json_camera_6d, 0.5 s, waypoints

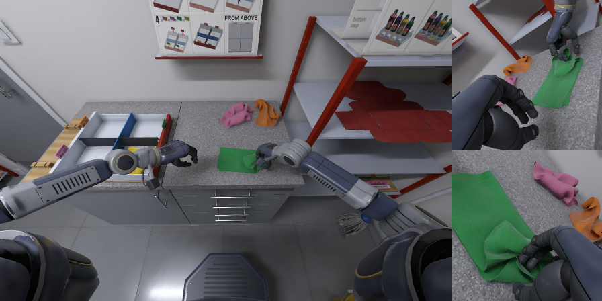R 163 54 731, 1 61 79, -34 -74 58, 26, tips 15 26 124, 24 67 125, 6 67 125, -10 40 66, -22 39 59. L -131 43 633, 30 39 87, -73 68 -5, 7, tips 15 -36 125, 24 -58 125, 6 -58 125, -10 -40 67, -21 -39 59. Base. Head 0 52. Camera 634, 0 -61 -79
{"right": {"position": [0.163, 0.054, 0.731], "rotation": [-0.940, 0.273, -0.203, -0.341, -0.741, 0.579], "gripper": 0.026, "thumb": [0.015, 0.026, 0.124], "index": [0.024, 0.067, 0.125], "middle": [0.006, 0.067, 0.125], "ring": [-0.010, 0.040, 0.066], "little": [-0.022, 0.039, 0.059]}, "left": {"position": [-0.131, 0.043, 0.633], "rotation": [0.611, 0.624, -0.486, -0.734, 0.677, -0.053], "gripper": 0.007, "thumb": [0.015, -0.036, 0.125], "index": [0.024, -0.058, 0.125], "middle": [0.006, -0.058, 0.125], "ring": [-0.010, -0.040, 0.067], "little": [-0.021, -0.039, 0.059]}, "base": [0.000, 0.000, 0.000], "head": [0.000, 0.908]}

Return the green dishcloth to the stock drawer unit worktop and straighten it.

{"right": {"position": [0.162, 0.051, 0.734], "rotation": [-0.940, 0.273, -0.203, -0.341, -0.741, 0.579], "gripper": 0.013, "thumb": [0.015, 0.031, 0.124], "index": [0.024, 0.057, 0.125], "middle": [0.006, 0.059, 0.125], "ring": [-0.010, 0.041, 0.066], "little": [-0.021, 0.039, 0.059]}, "left": {"position": [-0.132, 0.043, 0.633], "rotation": [0.611, 0.624, -0.486, -0.734, 0.677, -0.053], "gripper": 0.007, "thumb": [0.015, -0.035, 0.124], "index": [0.023, -0.058, 0.126], "middle": [0.006, -0.058, 0.125], "ring": [-0.009, -0.040, 0.066], "little": [-0.022, -0.039, 0.060]}, "base": [0.001, 0.000, 0.000], "head": [-0.001, 0.907]}
